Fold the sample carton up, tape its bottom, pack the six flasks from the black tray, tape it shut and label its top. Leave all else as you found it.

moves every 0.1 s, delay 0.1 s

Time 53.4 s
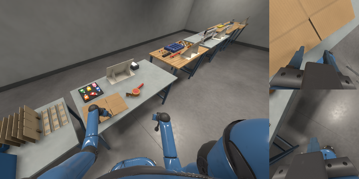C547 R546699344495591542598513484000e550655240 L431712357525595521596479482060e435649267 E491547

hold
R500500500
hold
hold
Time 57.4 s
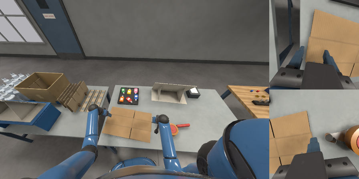C547 R546711337495595531598511481000e550655239 L431712357525594521596479481060e435649267 E491547

R500506496
hold
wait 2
L500499499
R500499499 L500499498
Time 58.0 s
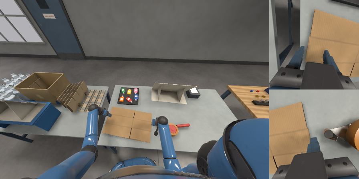C547 R546714335495596527598510481000e550655239 L431712357525594521596479482060e435649267 E491547

hold
hold
hold
R501511501 L501511501
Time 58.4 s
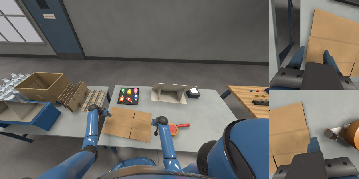C547 R546714335495596528598510481000e550655239 L431712357525594521596479482060e435649267 E491547

R501522503 L503522501500499500500
R499526503 L505525500
R496522502 L505522500
R494513500 L506513499
